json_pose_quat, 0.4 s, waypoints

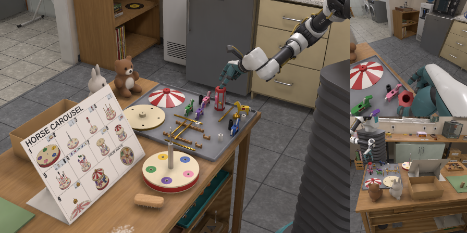R 267 -523 941, 45 -27 -85, -51 -86 0, 34, tips 15 13 125, 15 81 125, 6 44 74, -10 40 66, -22 39 59. Base. Camera 1274 882 1860, -41 -74 -54, -87 49 0
{"arm": {"position": [0.267, -0.523, 0.941], "rotation": [0.071, 0.928, -0.254, 0.265], "gripper": 0.034, "thumb": [0.015, 0.013, 0.125], "index": [0.015, 0.081, 0.125], "middle": [0.006, 0.044, 0.074], "ring": [-0.010, 0.040, 0.066], "little": [-0.022, 0.039, 0.059]}, "base": [0.000, 0.000, 0.000]}

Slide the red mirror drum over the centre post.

{"arm": {"position": [0.267, -0.523, 0.939], "rotation": [0.072, 0.926, -0.259, 0.264], "gripper": 0.035, "thumb": [0.015, 0.012, 0.125]}}
